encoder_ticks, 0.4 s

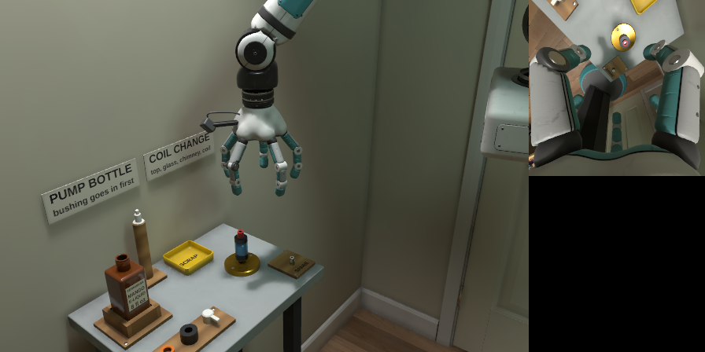R joints -23 38 102 0 40 129, 556 212 226, 0 0 -100, -28 -96 0, 120, tips 0 -68 147, 66 -21 147, 40 55 147, -40 55 147, -66 -21 147. Torso joints 845. Camera 169 1004 641, 39 -82 -43, -91 -42 -3
1785,2484,3208,2047,2499,3519,120,0,-68,147,66,-21,147,40,55,147,-40,55,147,-66,-21,147,845

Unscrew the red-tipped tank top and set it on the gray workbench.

1786,2545,3141,2051,2503,3666,102,0,-57,147,55,-18,147,34,47,147,-34,47,147,-55,-18,147,845
